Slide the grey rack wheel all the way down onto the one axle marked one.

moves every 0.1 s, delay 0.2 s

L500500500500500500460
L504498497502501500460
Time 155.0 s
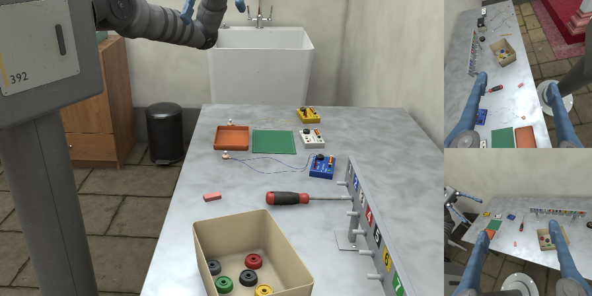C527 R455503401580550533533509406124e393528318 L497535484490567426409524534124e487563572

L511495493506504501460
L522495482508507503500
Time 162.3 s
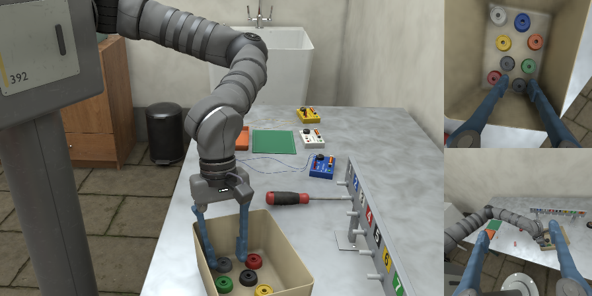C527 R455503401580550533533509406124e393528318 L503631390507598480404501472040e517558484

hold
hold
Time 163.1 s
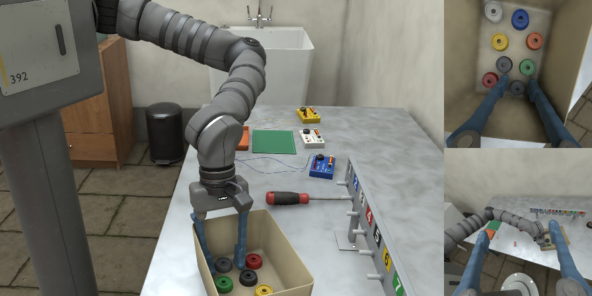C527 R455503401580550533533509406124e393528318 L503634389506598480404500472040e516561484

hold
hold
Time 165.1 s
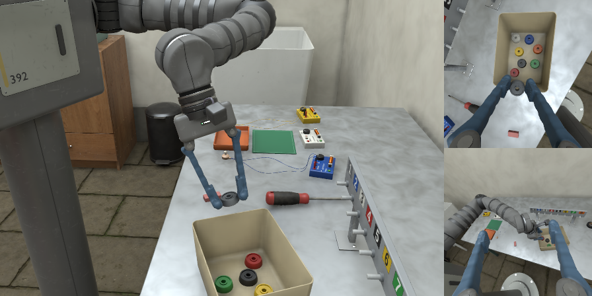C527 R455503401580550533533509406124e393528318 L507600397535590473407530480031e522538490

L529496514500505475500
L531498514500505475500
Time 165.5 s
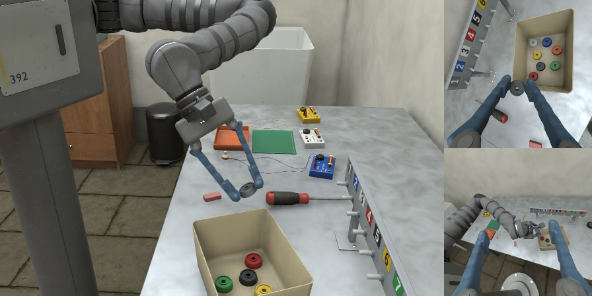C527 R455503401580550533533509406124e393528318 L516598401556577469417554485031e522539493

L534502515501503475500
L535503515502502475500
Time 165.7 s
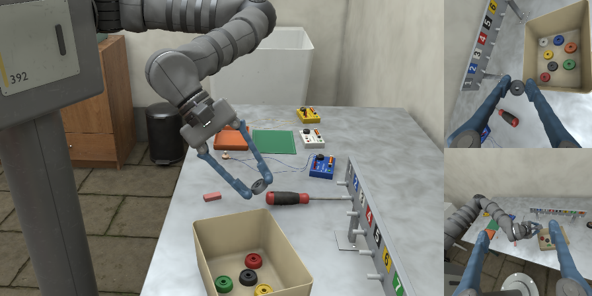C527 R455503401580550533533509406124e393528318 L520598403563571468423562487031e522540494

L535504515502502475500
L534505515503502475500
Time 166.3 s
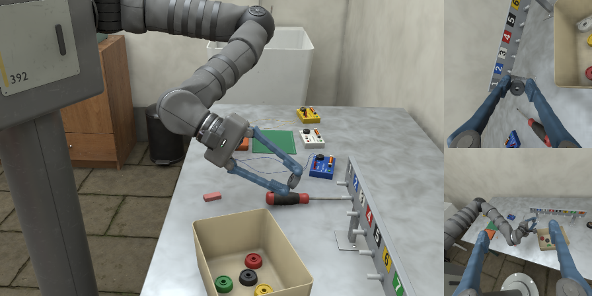C527 R455503401580550533533509406124e393528318 L539600411587538467458590493031e522547499

L527507510504499476500
L525507508504498477500
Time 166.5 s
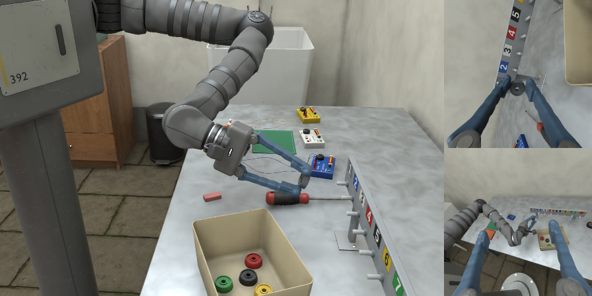C527 R455503401580550533533509406124e393528318 L544602412591526468471596495031e522550499

L522508506504498480500
L518508503503499486500
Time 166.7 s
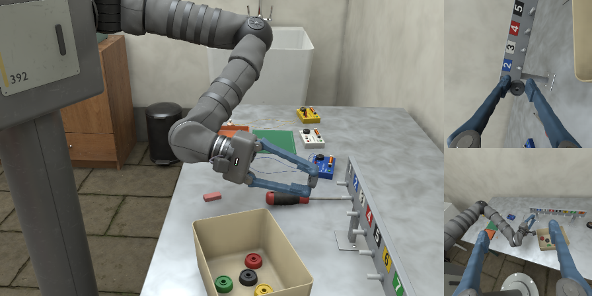C527 R455503401580550533533509406124e393528318 L548603414594514470484599497031e521553498

L514507501
L509504500
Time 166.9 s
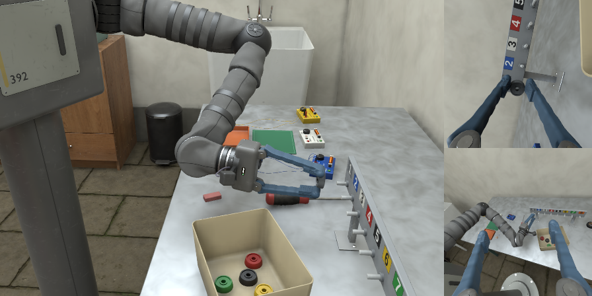C527 R455503401580550533533509406124e393528318 L552604415596504471495600499031e520556496

L504502500500500499500
L502501500
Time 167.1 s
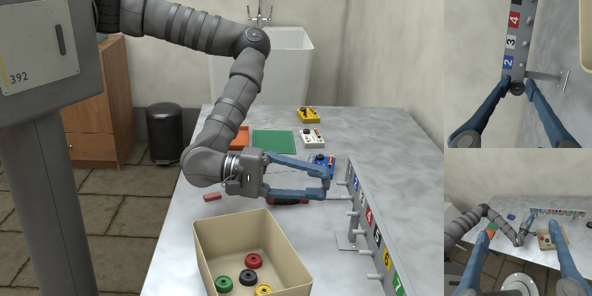C527 R455503401580550533533509406124e393528318 L554605415596501471499600500031e520556496

hold
hold
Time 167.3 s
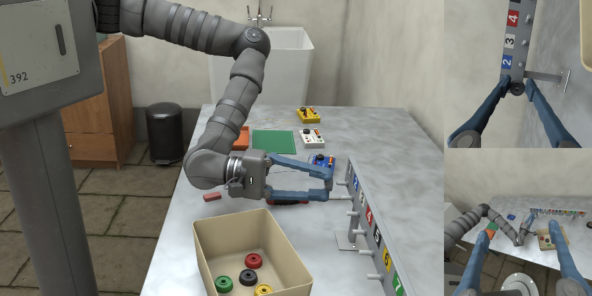C527 R455503401580550533533509406124e393528318 L555605415596500471500600500031e520556496

hold
L502500500500499501500
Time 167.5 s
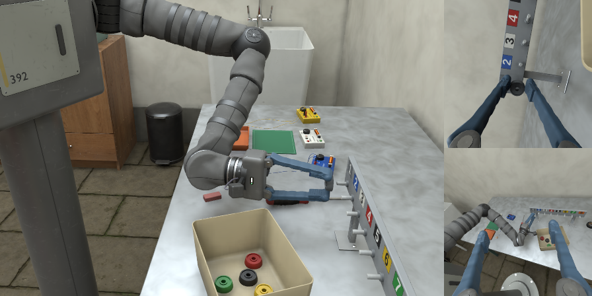C527 R455503401580550533533509406124e393528318 L555606415596500471500600500031e520556496

L504501499
L506501499
L506501499
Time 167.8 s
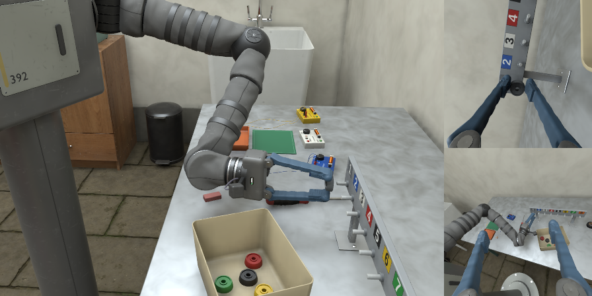C527 R455503401580550533533509406124e393528318 L555606415596500472500600500031e520556495

L505500500
L505500500
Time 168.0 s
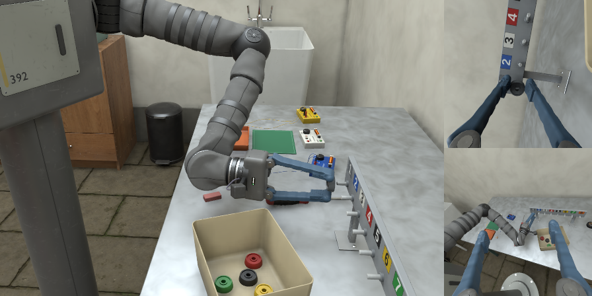C527 R455503401580550533533509406124e393528318 L556606415596501472499600500031e520556495

L505500500
L506500500
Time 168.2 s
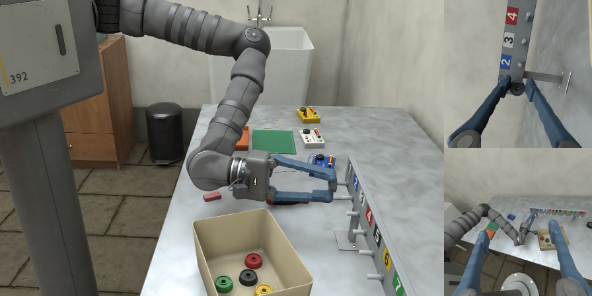C527 R455503401580550533533509406124e393528318 L557606415596501472499600500031e520555495

hold
hold
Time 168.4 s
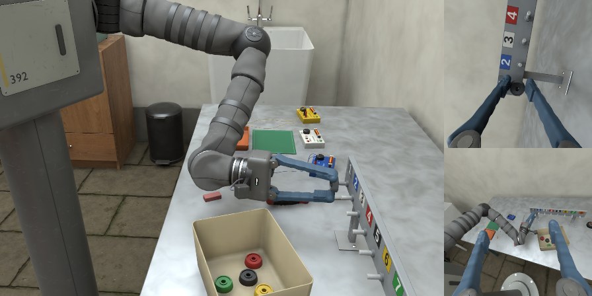C527 R455503401580550533533509406124e393528318 L558606415596501472499600500031e520555495

hold
hold
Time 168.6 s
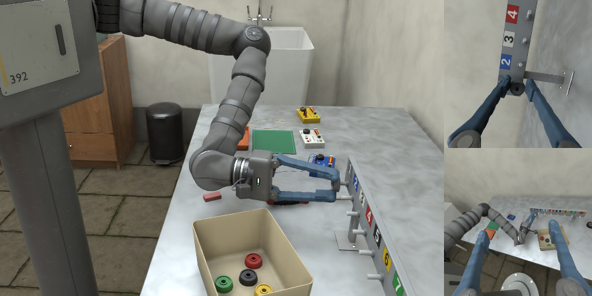C527 R455503401580550533533509406124e393528318 L559606415596500472500600500031e520555495

L503500499
L506500499
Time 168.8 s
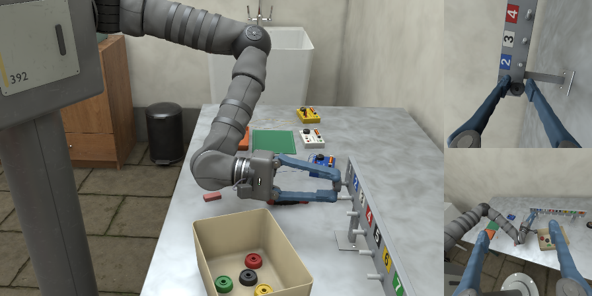C527 R455503401580550533533509406124e393528318 L559606415596501472499600500031e520555495

L508500499
L508500499
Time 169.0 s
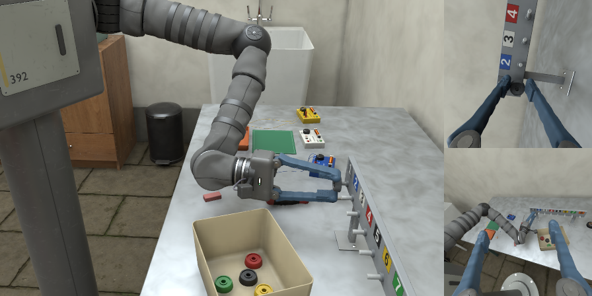C527 R455503401580550533533509406124e393528318 L559606415596501472499600500031e520555495

L508500499
L506500499
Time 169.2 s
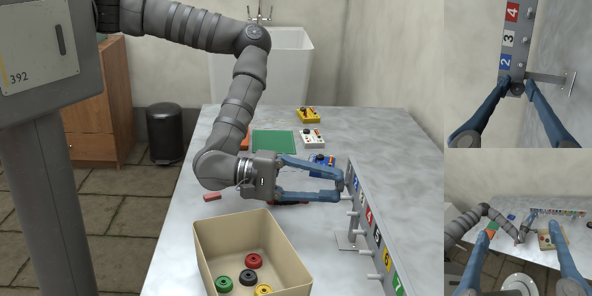C527 R455503401580550533533509406124e393528318 L561606415596501472499600500031e520554495

L504500499
hold
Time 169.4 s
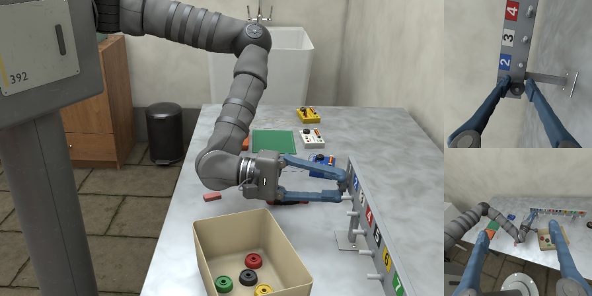C527 R455503401580550533533509406124e393528318 L562606415596501472499600500031e520553495

hold
hold
L502500500500500500513
L501500500
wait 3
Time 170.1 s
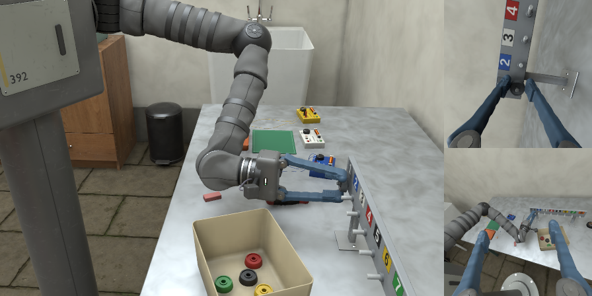C527 R455503401580550533533509406124e393528318 L562606415596501472499600500031e520553495

hold
hold
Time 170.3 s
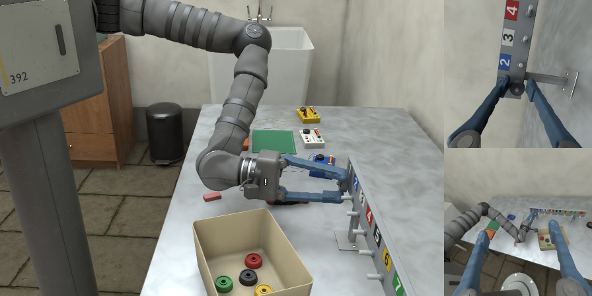C527 R455503401580550533533509406124e393528318 L562606415596501472499600500044e520553495

hold
hold
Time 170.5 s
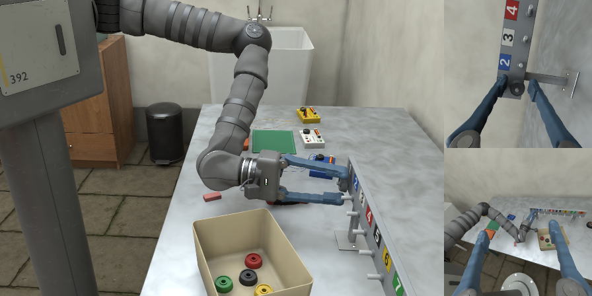C527 R455503401580550533533509406124e393528318 L562606415596501472499600500044e520553495

L488499501
L475497502
L459489503e497513506
L449479504e496516508
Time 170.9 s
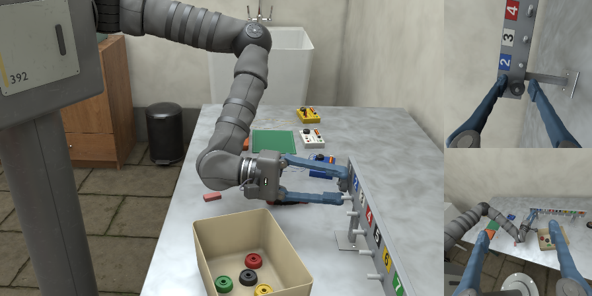C527 R455503401580550533533509406124e393528318 L560606415596501472499600500044e520555495

L442471504
L443469505
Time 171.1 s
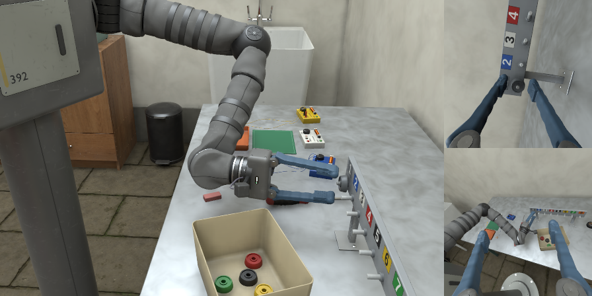C527 R455503401580550533533509406124e393528318 L555605415596501472499600500044e520556496

L459476504
hold
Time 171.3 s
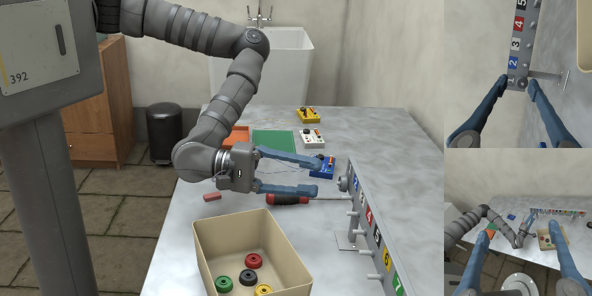C527 R455503401580550533533509406124e393528318 L544599416596502472498600500044e519561498

hold
hold
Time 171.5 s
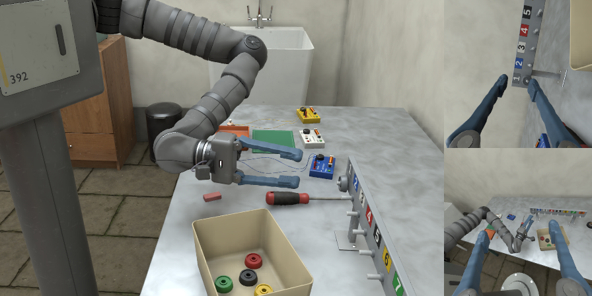C527 R455503401580550533533509406124e393528318 L537595417596502472498600500044e518564499

hold
hold
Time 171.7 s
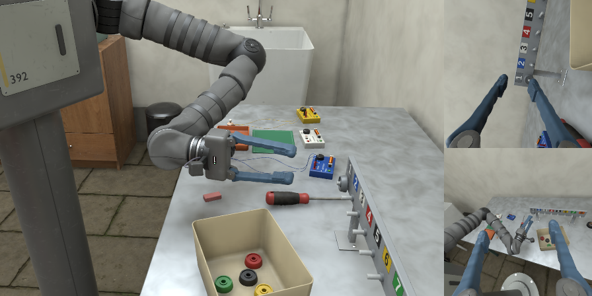C527 R455503401580550533533509406124e393528318 L536595417596501472499600500044e518564499

hold
hold
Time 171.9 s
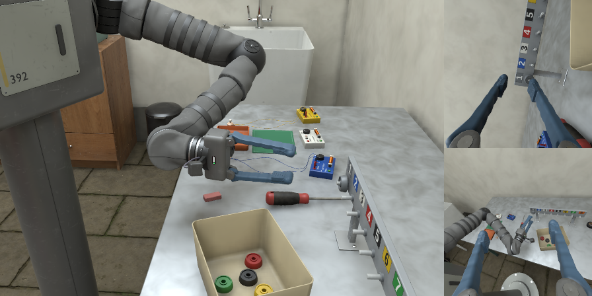C527 R455503401580550533533509406124e393528318 L536594417596501472499600500044e518564499

hold
hold
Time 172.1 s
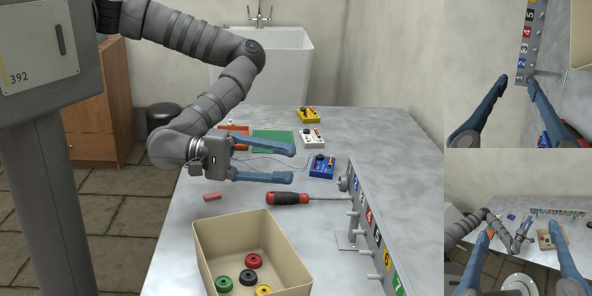C527 R455503401580550533533509406124e393528318 L536594417596501472499600500044e518564499

hold
hold
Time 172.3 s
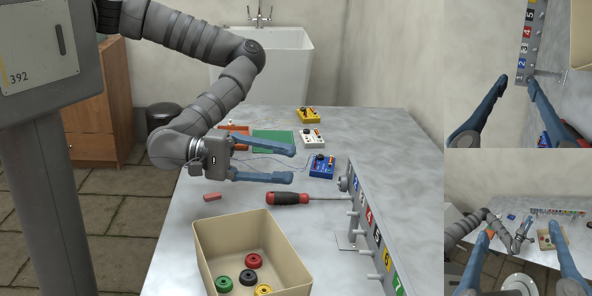C527 R455503401580550533533509406124e393528318 L536595417596501472499600500044e518564499

hold
hold
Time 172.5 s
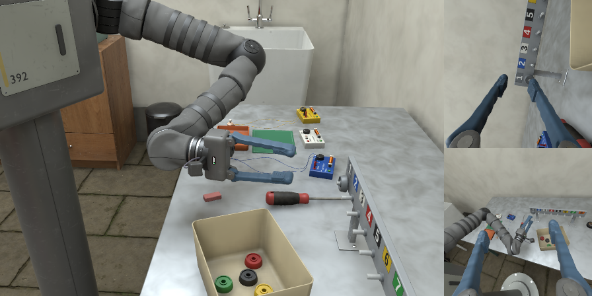C527 R455503401580550533533509406124e393528318 L536595417596501472499600500044e518564499

done
